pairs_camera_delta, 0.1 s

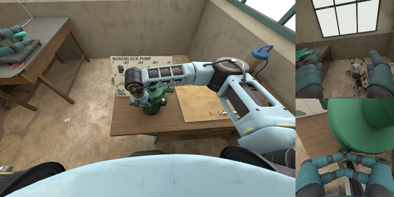R -32 34 550, 8 45 89, 98 12 -15, 3, tips 19 -9 109, 19 10 109, -19 4 106, -19 -5 106. L -456 -192 296, -12 -80 59, 98 -2 18, 112, tips 19 66 131, 19 -66 131, -19 -66 131, -19 66 131. Base. Camera 674, 0 -54 -84

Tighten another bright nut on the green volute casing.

R: position x=-3 y=+0 z=+1 rotation rx=+0.4 ry=+4.0 rz=+8.1 grip=-3 thumb thumb_x=+0 thumb_y=+17 thumb_z=-16 index index_x=+0 index_y=-24 index_z=-27 middle middle_x=+0 middle_y=-19 middle_z=-21 ring ring_x=+0 ring_y=+19 ring_z=-21 | L: position x=+0 y=+0 z=+0 index index_x=+0 index_y=+0 index_z=+0 middle middle_x=+0 middle_y=+0 middle_z=+0 | base forward=+0 left=+0 turn_left=+0.0
